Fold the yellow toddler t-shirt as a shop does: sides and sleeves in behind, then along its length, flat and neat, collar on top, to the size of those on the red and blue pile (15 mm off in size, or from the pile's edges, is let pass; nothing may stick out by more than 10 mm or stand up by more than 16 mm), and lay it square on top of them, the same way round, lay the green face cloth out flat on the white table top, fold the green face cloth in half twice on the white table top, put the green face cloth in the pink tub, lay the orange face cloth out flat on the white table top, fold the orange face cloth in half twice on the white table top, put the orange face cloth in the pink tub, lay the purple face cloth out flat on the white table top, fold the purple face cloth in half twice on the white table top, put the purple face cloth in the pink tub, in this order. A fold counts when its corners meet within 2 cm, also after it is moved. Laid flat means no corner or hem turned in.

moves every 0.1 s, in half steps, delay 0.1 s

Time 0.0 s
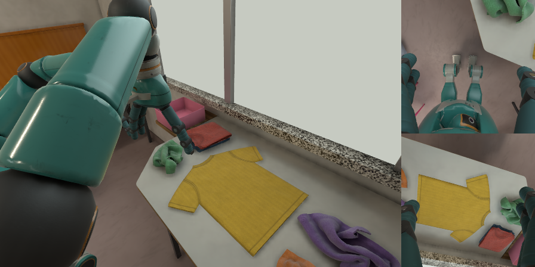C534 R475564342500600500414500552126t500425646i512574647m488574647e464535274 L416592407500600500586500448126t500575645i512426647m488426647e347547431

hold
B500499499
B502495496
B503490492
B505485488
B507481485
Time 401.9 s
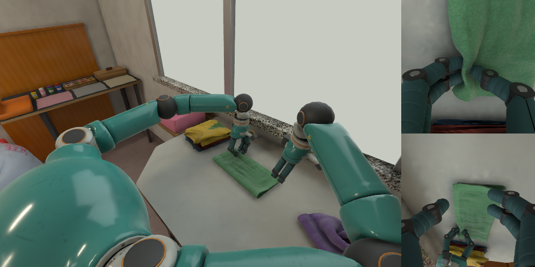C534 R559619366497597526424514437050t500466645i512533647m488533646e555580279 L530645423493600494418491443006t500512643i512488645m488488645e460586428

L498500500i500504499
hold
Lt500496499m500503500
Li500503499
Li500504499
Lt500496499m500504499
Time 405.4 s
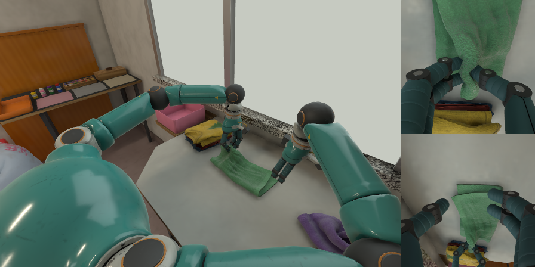C534 R559619366497597526424514437050t500466645i512533647m488533646e555580279 L521634418493600494418491443002t500510644i512491645m488491645e453579435

L509522508
L508522510
L509522508
L507520505500500498500
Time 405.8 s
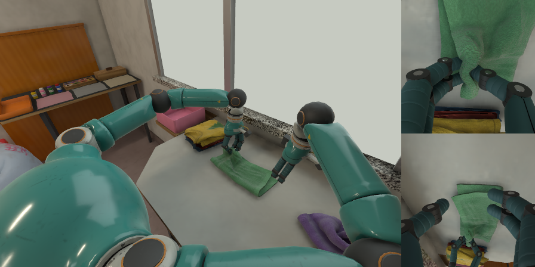C534 R559619366497597526424514437050t500466645i512533647m488533646e555580279 L523639420493600494418491443002t500510644i512491645m488491645e454582434

L505518503
L502518502
L502516502
L502514502
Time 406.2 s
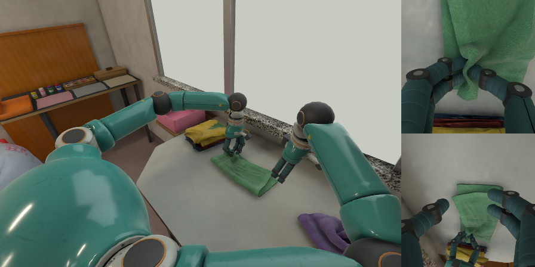C534 R559619366497597526424514437050t500466645i512533647m488533646e555580279 L524643421493600494418491443002t500510644i512491645m488491645e454584434

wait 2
L500500500
hold
R500500502
R496504511496500501500
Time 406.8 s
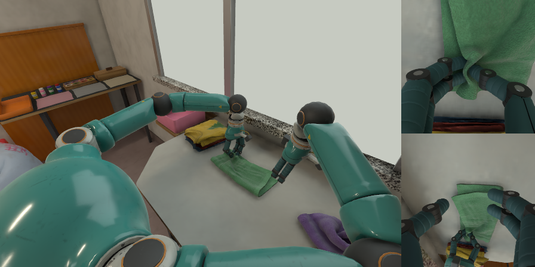C534 R559619366497597526424514437050t500466645i512533647m488533646e555580279 L524644421493600494418491443002t500510644i512491645m488491645e455585433

R491508523489500504500
R487510532487500506500
R485512536485500505500
R485518536482500507500
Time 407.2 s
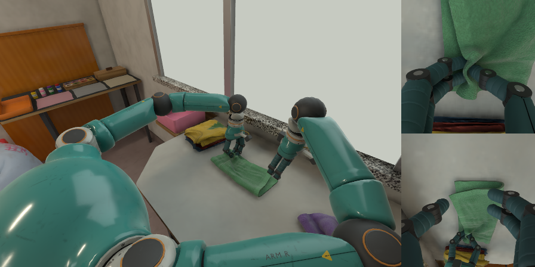C534 R557620371494598518424507436050t500466645i512533647m488533646e555580286 L524644421493600494418491443002t500510644i512491645m488491645e455585434

R484522538482498507500
R484526538480498508500
R487528536480500508500
R487530534480500508500
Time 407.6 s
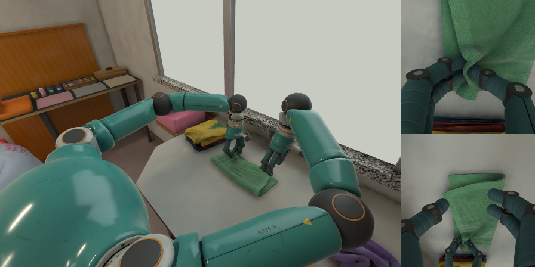C534 R554625379488599503424493435050t500466645i512533647m488533646e553582302 L524644421493600494418491443002t500510644i512491645m488491645e455585433

R490532531480500506500
R491532527482500507500
R491532523485498505500
R493532517491500502500
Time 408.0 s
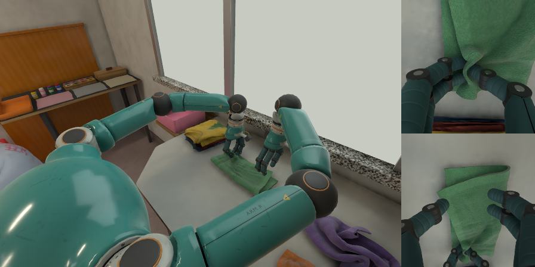C534 R551632385483598489425480437050t500466645i512533647m488533646e548584317 L524644421493600494418491443002t500510644i512491645m488491645e455585433

R493532513
R496530509500500500500
R496526507
R497522505
